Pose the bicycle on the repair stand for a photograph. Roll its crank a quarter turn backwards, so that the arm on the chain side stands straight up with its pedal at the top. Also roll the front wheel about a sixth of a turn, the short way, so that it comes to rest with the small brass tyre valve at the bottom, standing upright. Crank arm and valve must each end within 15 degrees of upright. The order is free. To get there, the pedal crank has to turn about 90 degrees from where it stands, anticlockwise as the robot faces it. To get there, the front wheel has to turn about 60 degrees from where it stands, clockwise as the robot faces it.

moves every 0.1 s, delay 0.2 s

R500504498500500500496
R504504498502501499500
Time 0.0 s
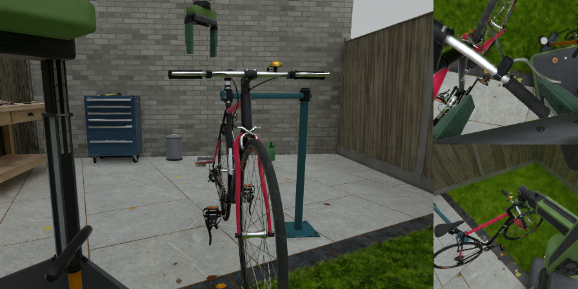C510 R488471519500600500435500424110e466405506

R509503497506502498493
R516502495511504497500
R522500493516506496492
R529498491519508496500
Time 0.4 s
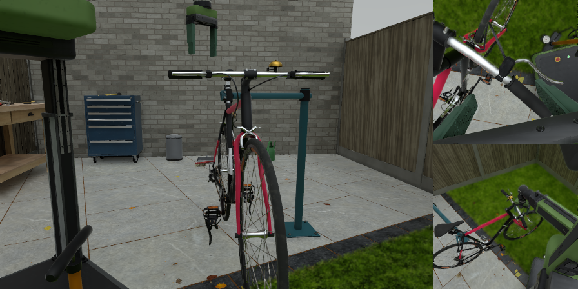C510 R489471518502600503434503425100e466405505

R533494490522509496497
R536491489523509496500
R538487488524510496500
R539484486524510497500
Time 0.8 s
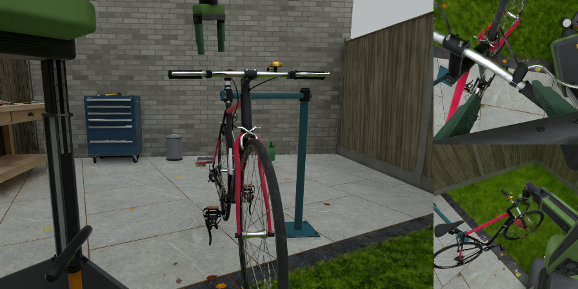C510 R499468516508596526428524435089e471405490

R540481484525510498500
R540478482525509500500
R540475480525509501500
R540472479525508502500
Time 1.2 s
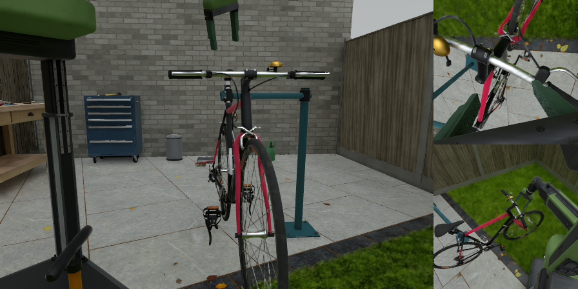C510 R510462512514588546423539449089e477405478

R540470478525508502500
R538468477525507503500
R535468477524506504500
R530472479521504504500
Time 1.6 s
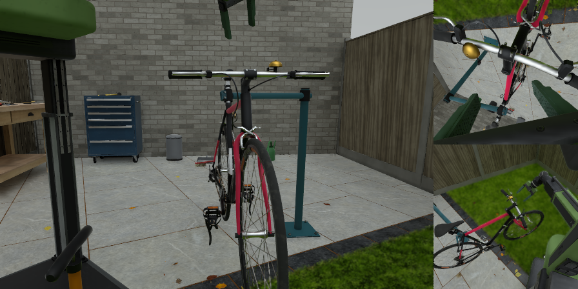C510 R524450505518570569418550471089e489405457

R525477482517503504500
R517486487512502503500
R510495492
hold
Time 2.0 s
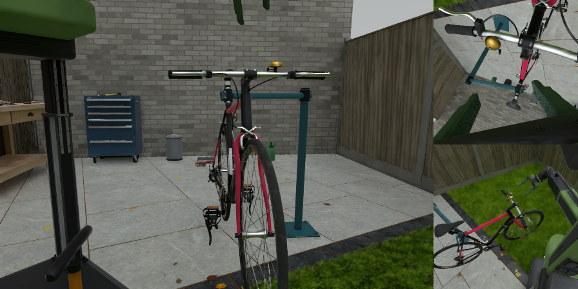C510 R532441500518557580415551483089e496405447

R501505497502500500500
hold
hold
hold
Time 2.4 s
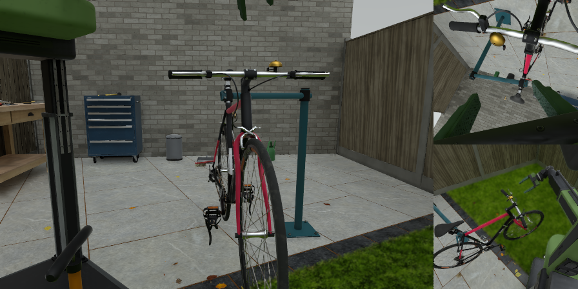C510 R533438499518553583415551486089e499405443

R501509499
R501513499e493505515
R501519499e493511515
R500526498e492518514
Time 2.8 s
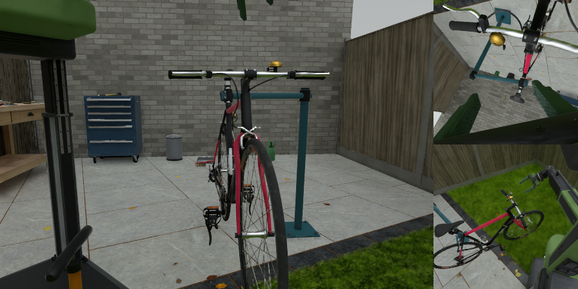C510 R533438499518553583415551486089e498405443

R500533498e492524514
R500539498e493528515
R500545498e493530516
R500545498e493531516
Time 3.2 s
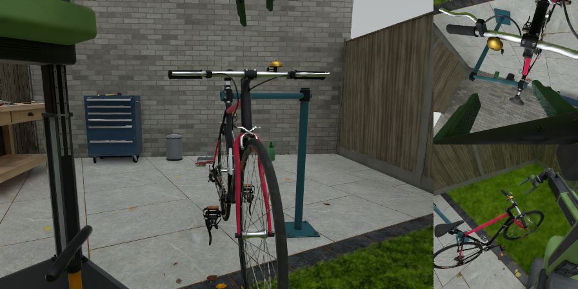C510 R533445499518553583415551486089e498412443

R500545498e493531516
R501542498e493531515
R501541498e493531514
R501541499e493531514
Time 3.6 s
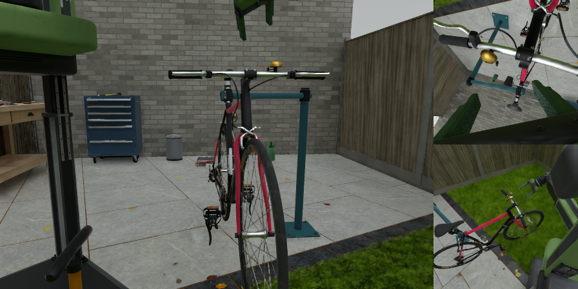C510 R533455499518555582415550485089e498419444

R500542499e493531514
R500542499e493531514
R500541498e493531513
R500542498e493531513
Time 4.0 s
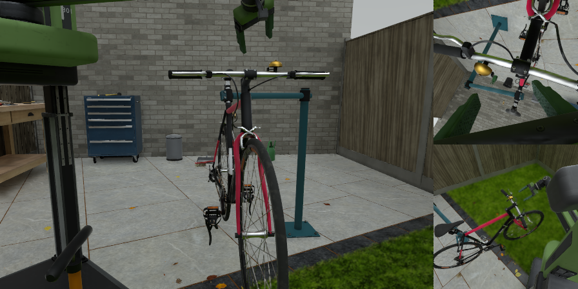C510 R533466499518555582415550485089e498432444

R500541498e493531513
R500541498e493531513
R501541498e494531513
R501541498e494531513
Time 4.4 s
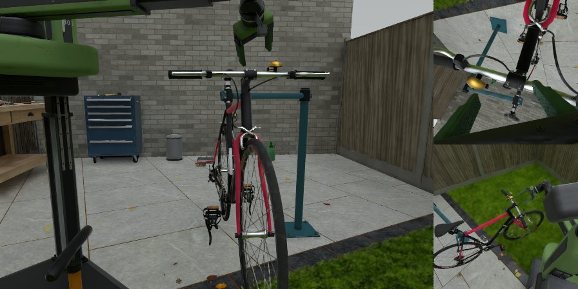C510 R533476499518555582415550485089e498442444

R500541498e494531513
R500540499e493531512
R500536499e493531511
R500530499e493525511
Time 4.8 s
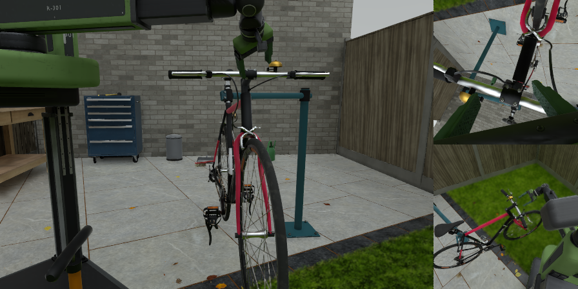C510 R533485499518555582415550485089e498449444

R500522498e494517511
R500515498
hold
hold
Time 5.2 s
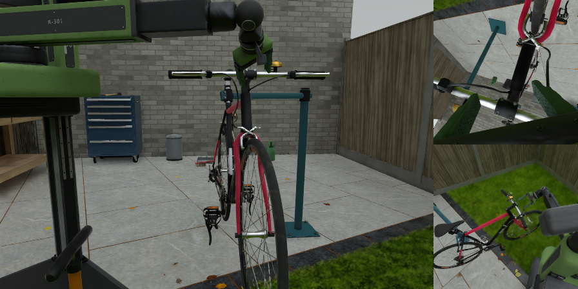C510 R533492499518553583415551486089e498458444

hold
R501509498
R501512499e494504512
R500518499e494510512
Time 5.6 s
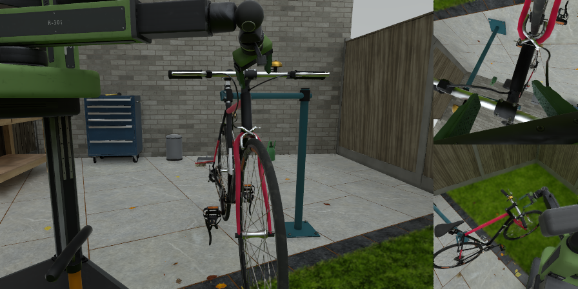C510 R533492499518553583415551486089e498458444

R500525499e494517512
R500532498e494523512
R500538498e494527513
R500543498e494530514
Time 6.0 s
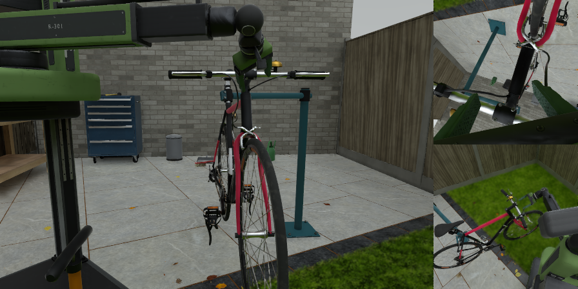C510 R533495499518553583415551486089e498461444

R500545499e495531514
R501544499e495531513
R501543499e495531513
R501542498e494531512
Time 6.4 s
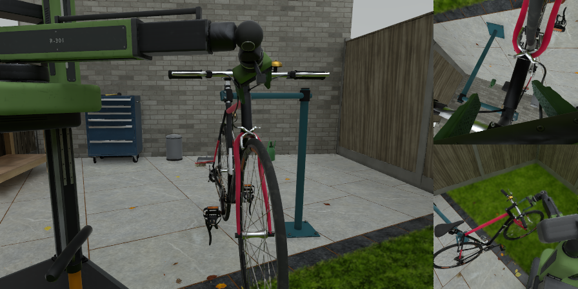C510 R533507499518555582415550485089e498473445

R500541498e494531511
R500542499e494531512
R500542499e494531512
R500541499e494531512
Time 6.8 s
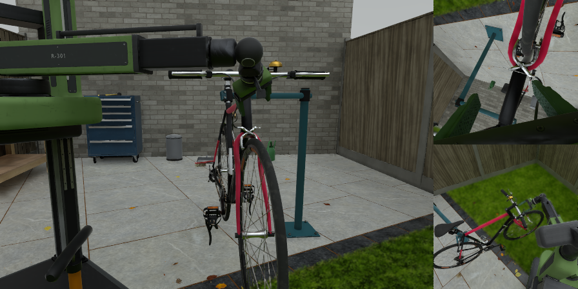C510 R533517499518555582415550485089e498483445

R500542498e494531511
R500541498e494531511
R500541498e495531511
R500541499e495531511
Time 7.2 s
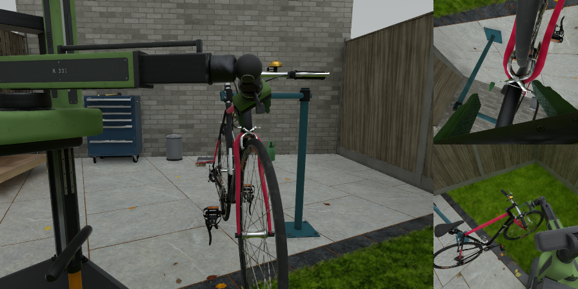C510 R533527499518555582415550485089e498493445

R500541499e495531511
R501541499e495531511
R501540499e495531510
R501536499e495531509
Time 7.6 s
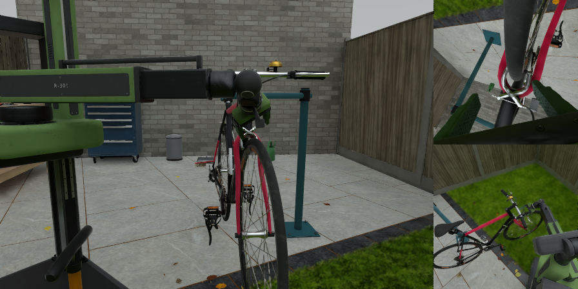C510 R533536499518555582415550485089e498500445

R500531499e494526508
R500524498e494518508
hold
hold
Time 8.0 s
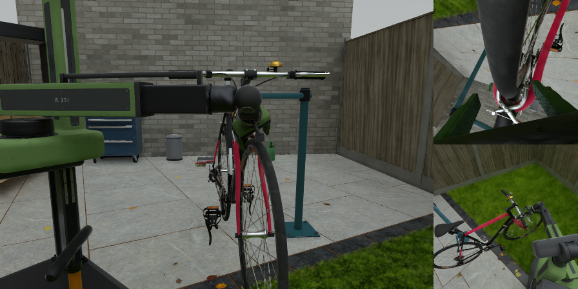C510 R533544499518553583415551486089e498510445

hold
R500508499
hold
hold
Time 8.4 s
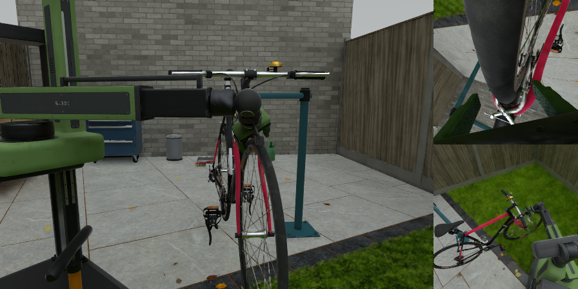C510 R533546499518553583415551486089e498512444

R500509501500500500460
R499510502499500501460
R499510502499500501460
R500509501499500500460
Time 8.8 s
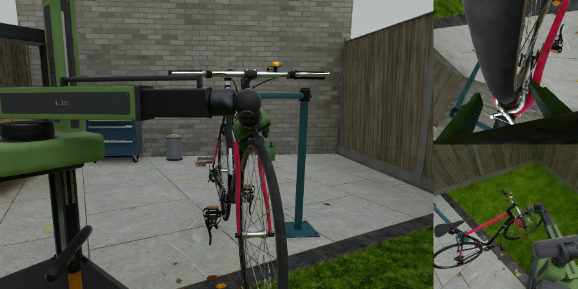C510 R533546499518554582415550486066e498512445

R500508500500500500473
hold
hold
R500505498
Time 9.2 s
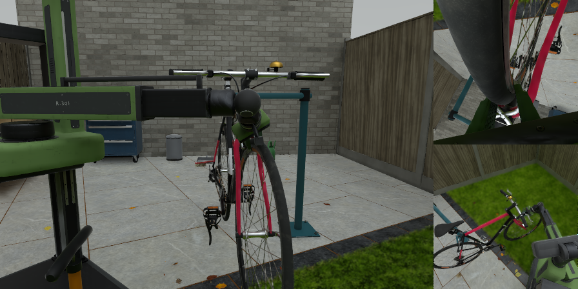C510 R533547499517555582415550485030e498512446

R501504492502502500493
R502503483502503501500
R503503471503505502500
R505503461503507502490
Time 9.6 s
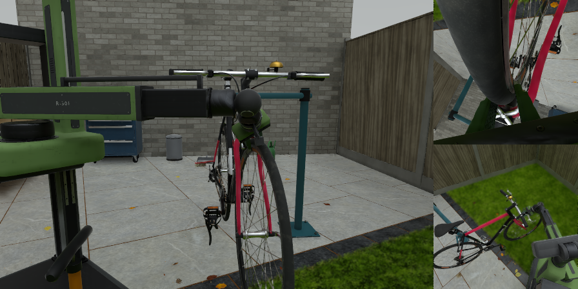C510 R533547498518554582414549486030e498512444

R506505451502509503500
R507508443501510504500
R508512438499511505500
R508517435497512506500
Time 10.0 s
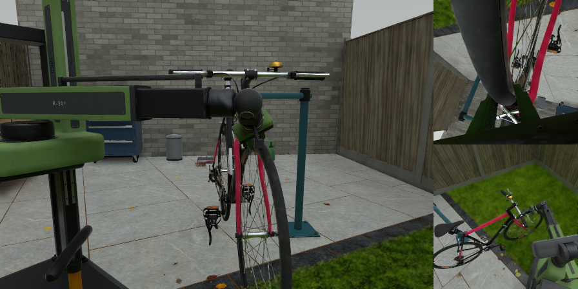C510 R534546487521553582411546493030e497512436

R508522435495512507500
R507526435493511508500
R507531435491510509500
R506535436488510510500
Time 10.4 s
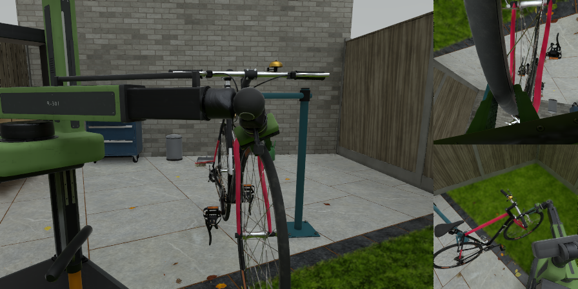C510 R536548467525557578407538502029e497512421

R505539437485509511500
R505541439483508511490
R504542443480506510500
R504543447478505509500
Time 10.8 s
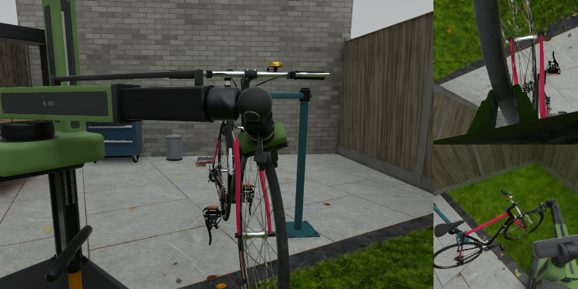C510 R538556448524569568404526508027e499512410

R503541453477504508504
R502539458477503507500
R501534465478502506500
R500530471481502505504
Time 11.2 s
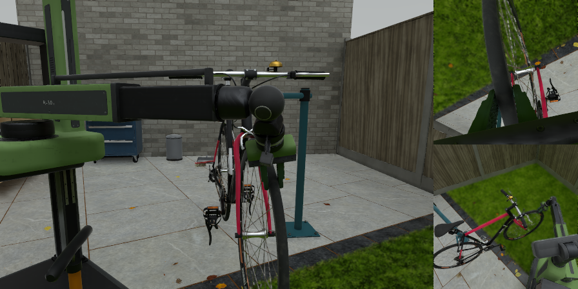C510 R539566434518585550402516507026e504512407

R501525479484502503500
R501521485488502502500
R500516490492501501500
hold
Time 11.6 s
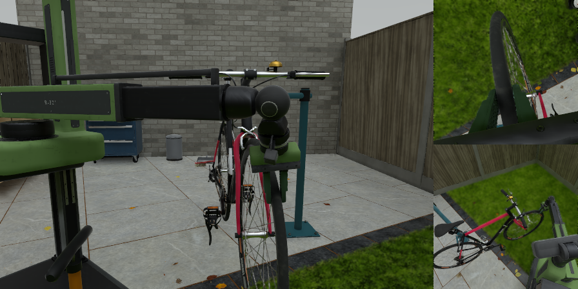C510 R539572426513594532401512505025e508512410

hold
hold
hold
hold
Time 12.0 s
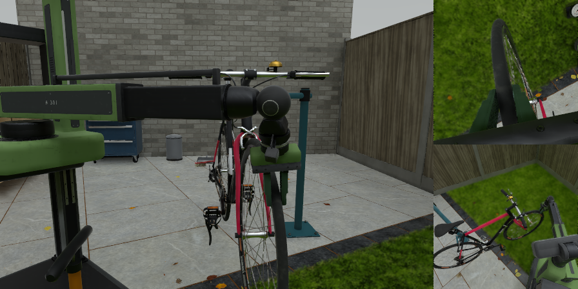C510 R539573425511595528401511504025e509512412

hold
R501513497499501499537
hold
hold
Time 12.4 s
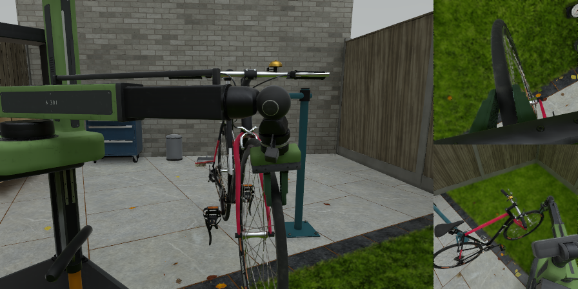C510 R539573424512596527401511505035e509512412

hold
hold
hold
R500510497501500498500
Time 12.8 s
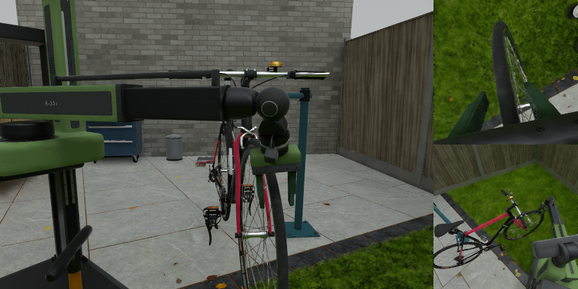C510 R539574424513596527401512505062e508512412

R500508493501499494500
R498505487502498489503
R496501482503497485500
R491496479504496481503
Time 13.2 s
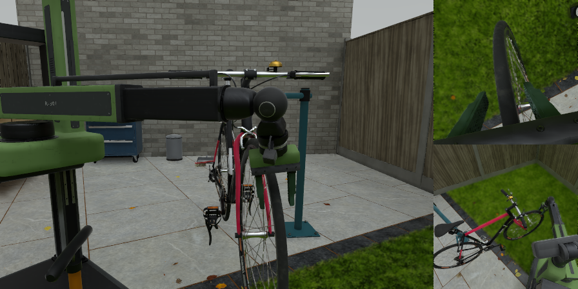C510 R539573423517595527401517505063e505512411

R487492478504494478500
R480489482504493476500
R474487490504491476500
R468487506503488478505
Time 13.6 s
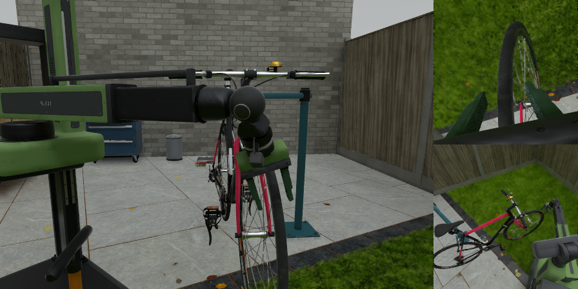C510 R535568417536588533407538500066e490512403

R462488524502484480500
R461491541500482483500
R463495555499480486500
R468498565499480489500
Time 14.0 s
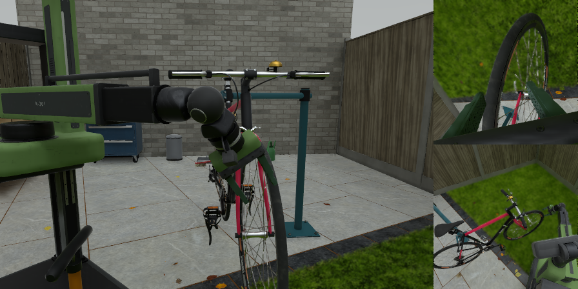C510 R524561422549577541419558487071e471512404

R473501570498479491500
R478503573498480493500
R482504575498480494500
R484505575498480495500
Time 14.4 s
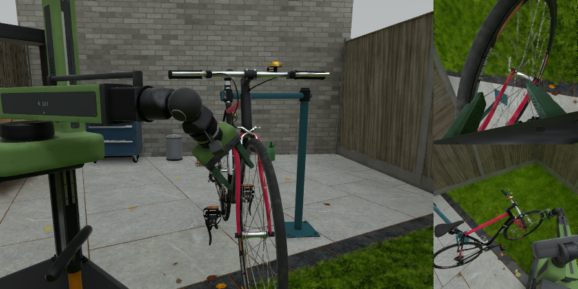C510 R516559441548573548430565471071e463512415

R485505575499480495500
R485505575499480495500
R486505576500480495500
R486504576500480495500
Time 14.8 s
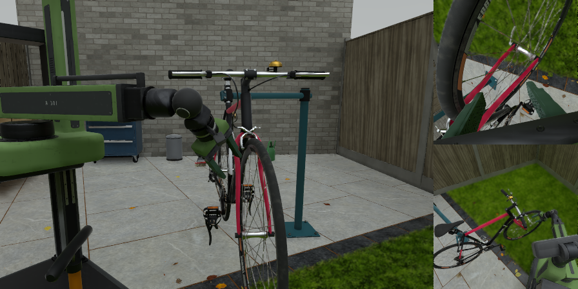C510 R511558465541572556442568456071e461512431

R487504576501481495500
R487503575501481494500
R488502575501481494500
R488501575501481494500
